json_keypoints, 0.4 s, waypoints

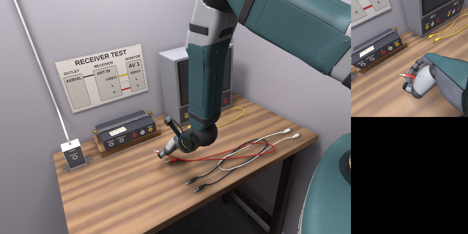R 602 -81 41, 63 48 -62, 32 -88 -36, 0, tips 18 37 106, 19 58 107, 7 45 62. Camera 151 368 568, 54 -66 -52, -80 -59 -8
{"arm": {"points": [526.8, -138.1, 115.1, 598.8, -72.2, 44.5, 605.1, -89.8, 37.4], "thumb": [17.8, 37.0, 105.9], "index": [18.9, 58.3, 107.4], "middle": [6.7, 45.4, 62.4]}}

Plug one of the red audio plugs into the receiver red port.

{"arm": {"points": [586.2, -134.8, 113.4, 675.3, -77.0, 56.6, 673.4, -91.7, 42.5], "thumb": [19.6, 54.1, 95.4], "index": [21.5, 43.2, 97.8], "middle": [6.7, 45.4, 62.3]}}
